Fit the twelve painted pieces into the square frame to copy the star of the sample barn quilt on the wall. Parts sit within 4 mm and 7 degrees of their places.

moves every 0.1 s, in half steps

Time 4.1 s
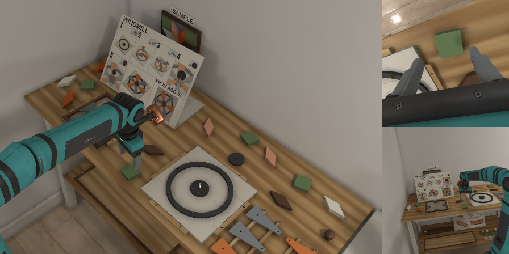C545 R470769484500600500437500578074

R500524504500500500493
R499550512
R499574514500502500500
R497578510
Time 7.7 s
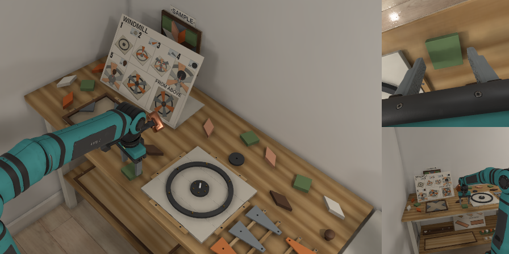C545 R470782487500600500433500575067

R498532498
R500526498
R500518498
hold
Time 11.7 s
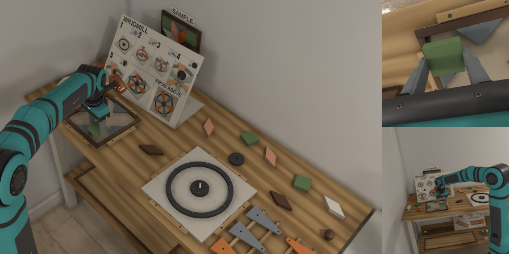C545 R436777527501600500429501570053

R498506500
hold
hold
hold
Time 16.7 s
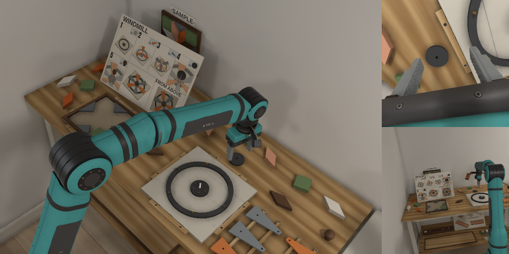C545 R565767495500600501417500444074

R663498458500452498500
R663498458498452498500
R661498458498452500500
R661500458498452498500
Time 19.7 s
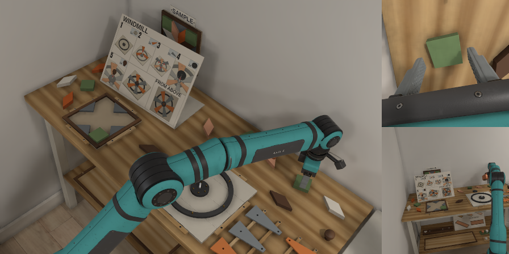C545 R620781481500600500460500409067

R496540502
R496530500
R498518500
hold
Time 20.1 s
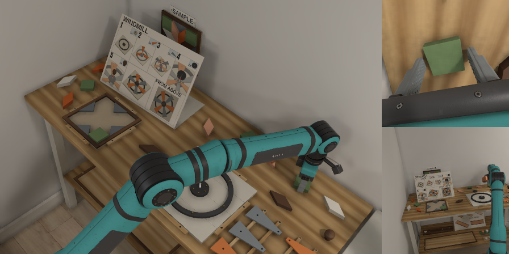C545 R619786481500600500459500409067

hold
hold
R498496500500500500480
hold
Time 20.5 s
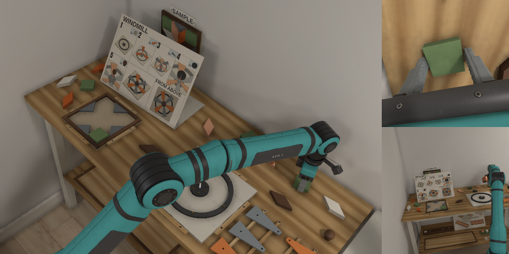C545 R620787481500600500459500409054

hold
hold
R496490502
R496480502500500500493
R496464502500500500504
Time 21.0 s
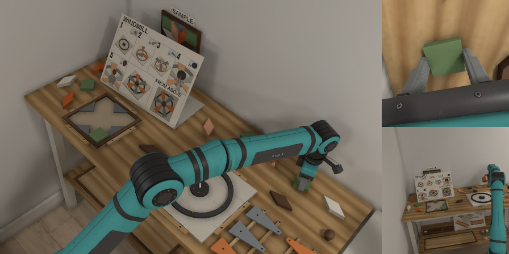C545 R619785482500600500459500409053

R498448500
R498448500
R498462500
hold
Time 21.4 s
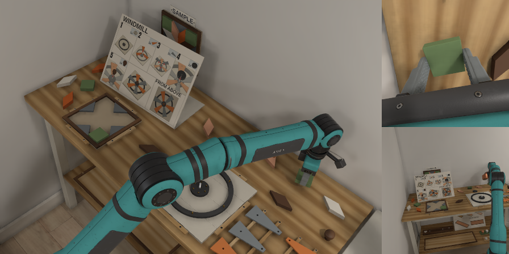C545 R619778481500600500459500409053

hold
hold
R498496500
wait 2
R496484502
R489470505500502500500
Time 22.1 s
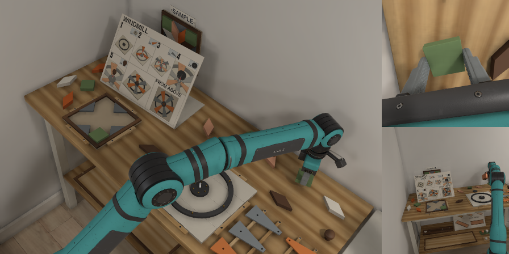C545 R619778481500600500459500409053

R471456511500504500500
R450448521500506500500
R420452532500506500500
R395458546500508500500
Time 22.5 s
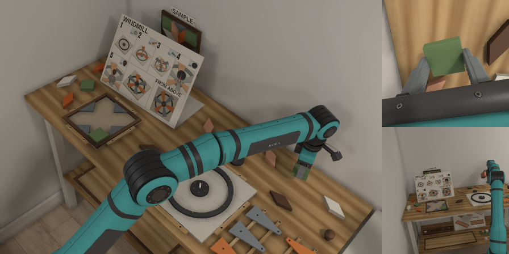C545 R613771484500600500456500410053

R368472555500508500500
R351482563500508500500
R338490568500508500500
R334494570502508500500
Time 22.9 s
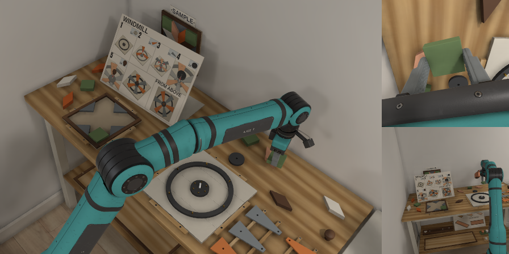C545 R591768494500600500452500412053

R334496570502510502500
R334496568502510502500
R334498568500510502500
R334498570500508500500
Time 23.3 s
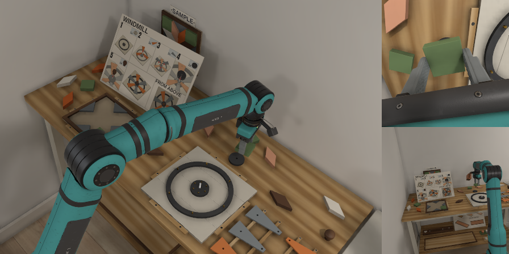C545 R565768505500600500447500415053

R334498570500508500500
R334496570502508502500
R334496568502508502500
R334496568502508502500
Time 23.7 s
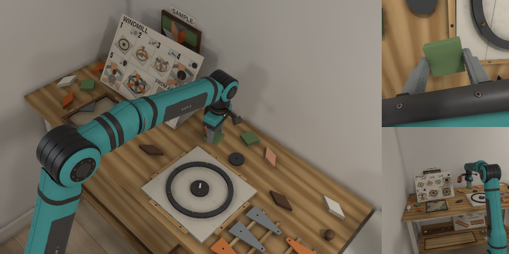C545 R538768516500600500443500418053

R334496568502508502500
R334496570502510502500
R334498570502510502500
R336496570502510500500
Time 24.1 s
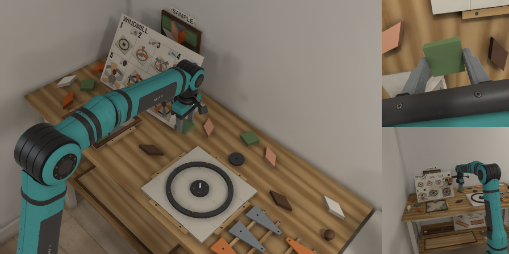C545 R511768527500600500439500421053

R336498568500508502500
R336496568500508502500
R334500568500508502500
R338506568502508502500
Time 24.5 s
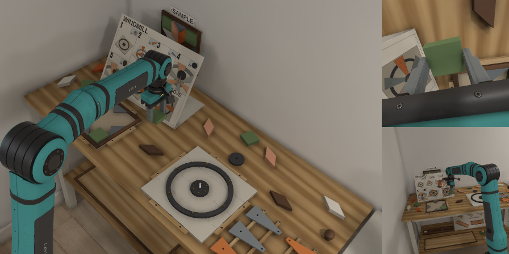C545 R485768539500600499435500424053

R351516563502508502500
R370528555502508502500
R401540540
R431548527502504500500
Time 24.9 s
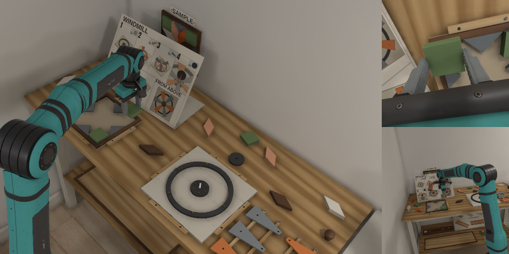C545 R463772548500600500432500427053

R460544516
R481534508
R492520501
hold
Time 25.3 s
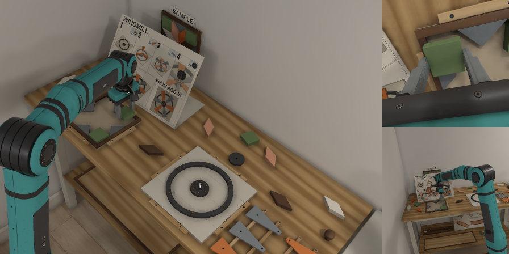C545 R458779550500600500431500427053

hold
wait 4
R502496496
hold
hold
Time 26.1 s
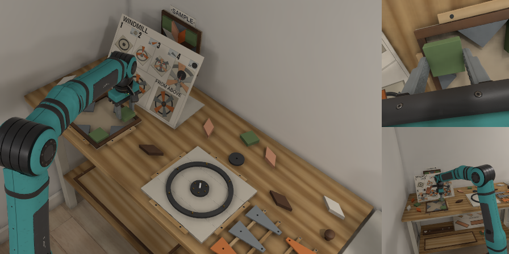C545 R458779550500600500431500427053

R500498496
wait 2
R500496498
R500498498500502500500
R500502496
R500508496498502502500
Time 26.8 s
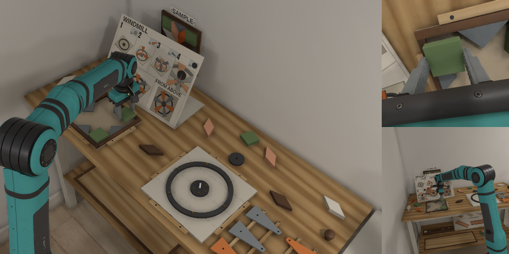C545 R458779550500600500431500428053

R500516496
R500522498
R500522498
R500518498
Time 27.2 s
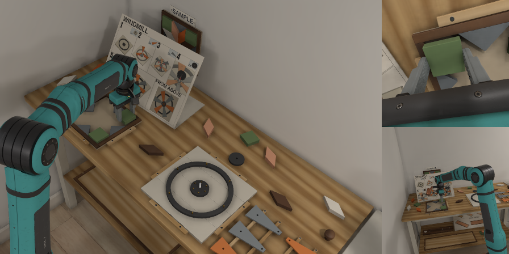C545 R459783550499600499431499428053

R502512496
R504508498
R504504498
hold
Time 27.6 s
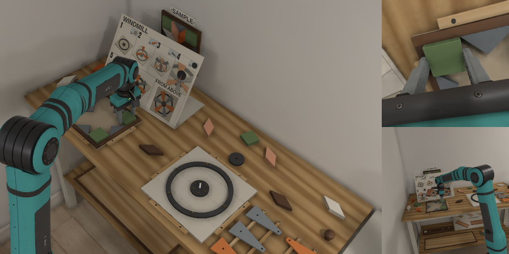C545 R459785550499600499431499428053

hold
hold
R500498498500500500510
R500498498500500500508
hold
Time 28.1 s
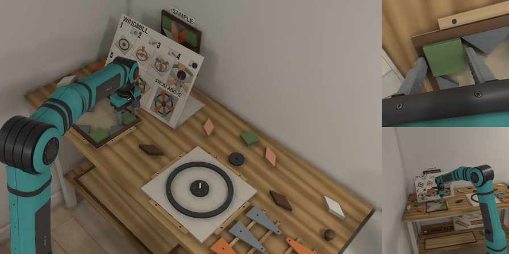C545 R459785550499600499431499428061

hold
R500490496502500498500
R500476496
R507458495
R517440494
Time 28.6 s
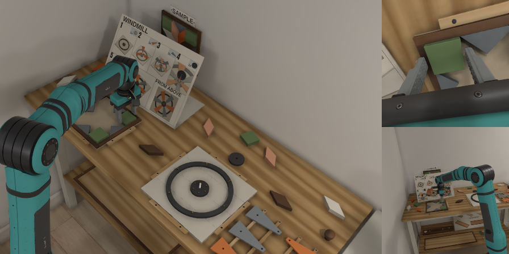C545 R460782550500600500431500428061

R542432486500500500517
R573430477
R605438460
R630452445500504500500
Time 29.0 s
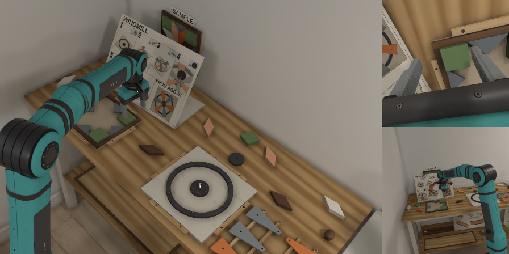C545 R469772547500600500431500428078

R646466428500506500500
R651478419500510498500
R654486413500512498500
R654492411500514498500
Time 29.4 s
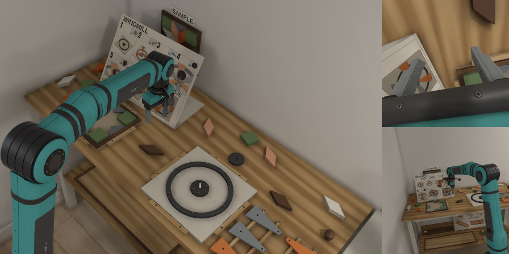C545 R493768535499600500428500431078

R656496411500514498500
R657498415498516498500
R660498424498516498500
R663498436498516500500
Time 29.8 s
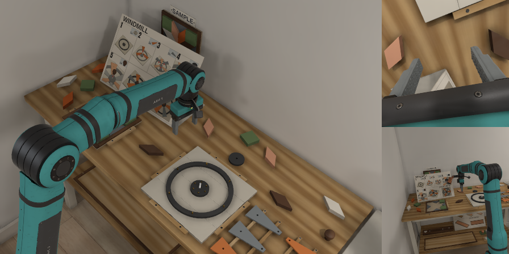C545 R518768522500600500422500437078

R670498453500518500500
R674500473500518498500
R673500499498518498500
R670502525498516498500
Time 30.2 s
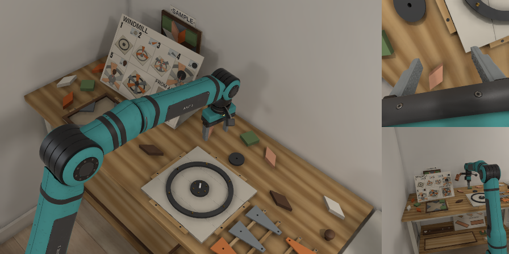C545 R545767517499600501416500445078

R658504548498516498500
R641510560500514498500
R612516562500512498500
R585524555500510498500
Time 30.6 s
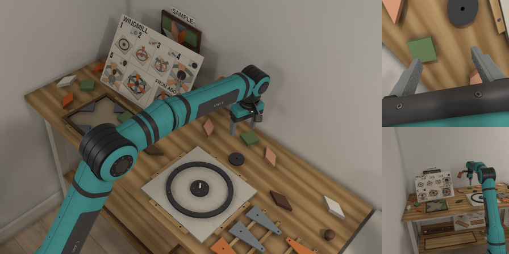C545 R569769526499600500412499452078

R556528542
R532528525
R515520512
R506512505
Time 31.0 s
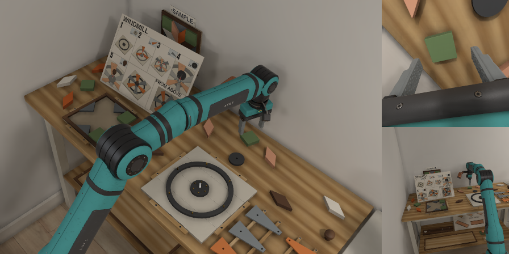C545 R576774531500600500411500455078

hold
hold
hold
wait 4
R496496498
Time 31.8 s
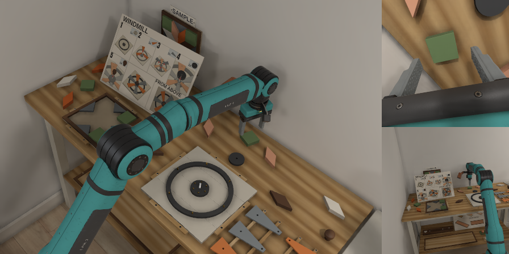C545 R577774531500600500411500455078

hold
hold
R498498500
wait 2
R504514502500498500489
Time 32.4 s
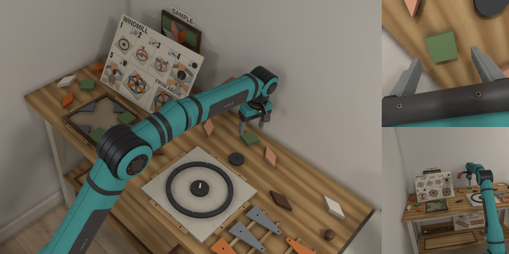C545 R576774532500600500411500455078

R506530505500496500500
R507544507
R506548505
R502546502
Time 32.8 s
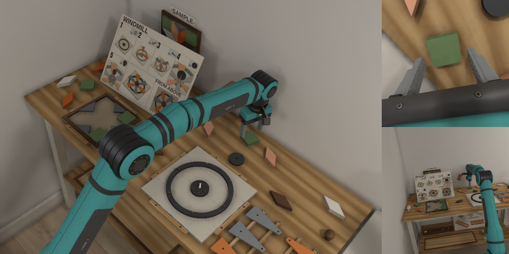C545 R578781533500600500412500453067

R500540500
R500528500
R498518498
hold
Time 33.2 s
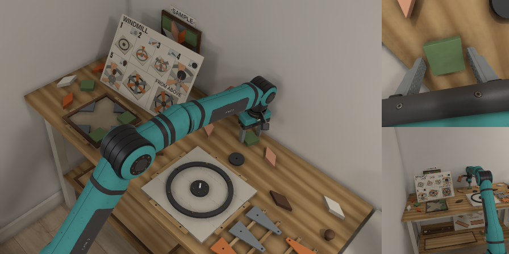C545 R578786533500600500412500453067

hold
hold
R500496500500500500480
hold
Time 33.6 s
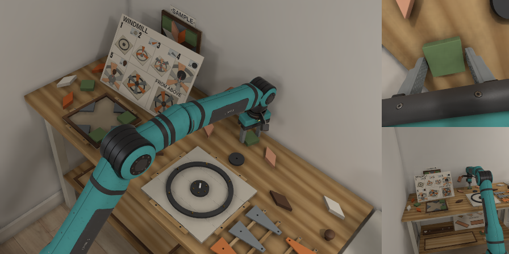C545 R578787533500600500412500453054

hold
R498498498
R498496498
R498486498500500500493
R498472498500500500504
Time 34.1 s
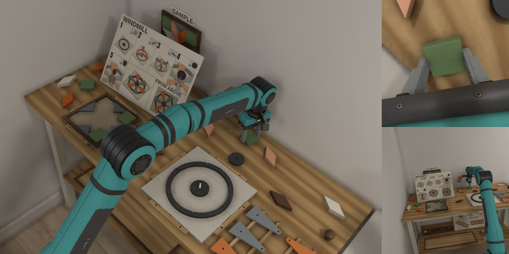C545 R578786533500600500412500453053

R498454498
R498446498
R498456498
R500472498
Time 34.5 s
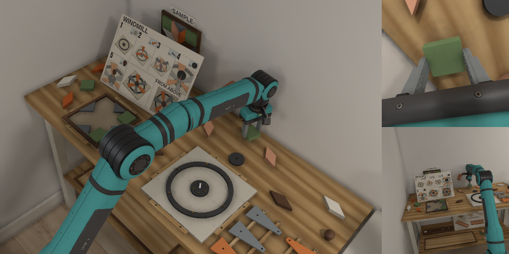C545 R578779533500600500412500453053

hold
hold
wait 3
R496484498500496500500
R489472493500490500500
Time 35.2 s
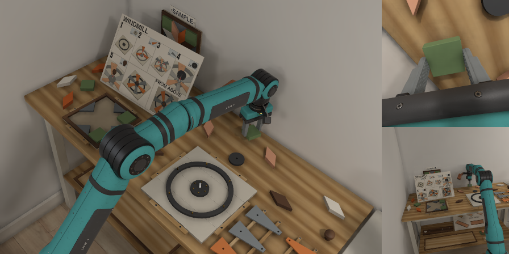C545 R578778533500600500412500453053

R472458483500484500500
R450452473502480500500
R424454460500474500500
R398460452500470500500
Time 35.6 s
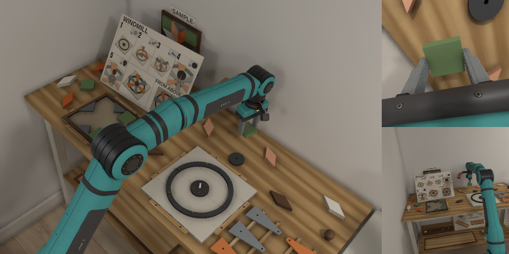C545 R571772529500600500417500444053

R370470449500470500500
R350478453500472500500
R335486465500478500500
R327492481500482502500
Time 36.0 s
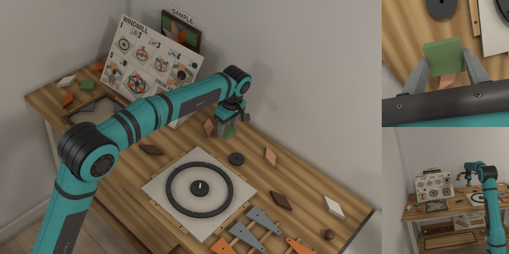C545 R549768522501600500427501431053

R325496502
R327498521
R331498541
R334498556
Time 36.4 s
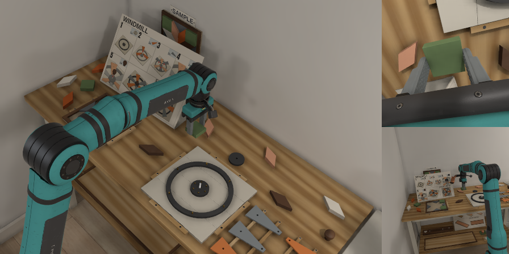C545 R521768524500600500431500428053

R338498570
R343496581
R348498589
R352496596
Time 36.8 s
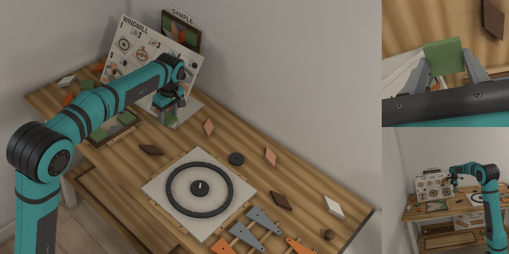C545 R496768536500600499431500428053

R353496600
R353496602
R353498600
R353498598
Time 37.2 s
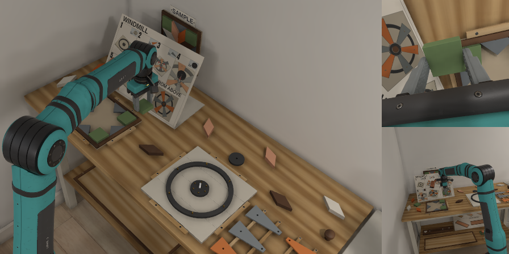C545 R472768552500600499431500428053

R352500596
R350506589
R358518576
R373528560
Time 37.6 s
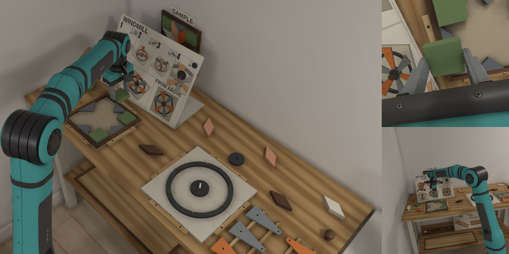C545 R449769566500600499431500428053

R403540542
R433548527
R460544514
R479536506
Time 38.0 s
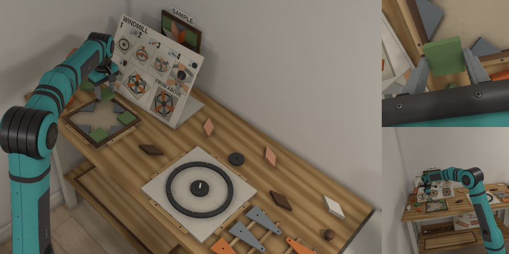C545 R436776572500600500431500428053

R492520501
hold
hold
hold
R500500498
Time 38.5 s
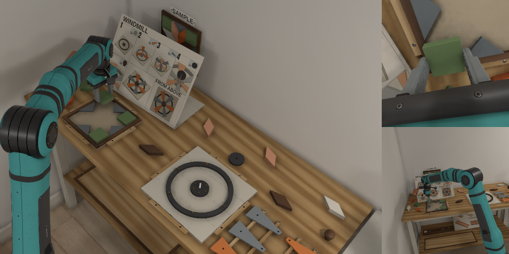C545 R435779572500600500431500428053

R500504498
R500512498
R500520498
R500522498
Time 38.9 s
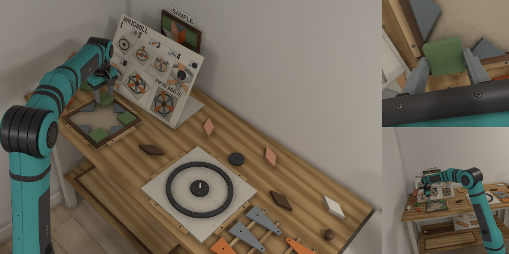C545 R435781572500600500431500428053

R500520498
R500514498
R500508500
R500504502
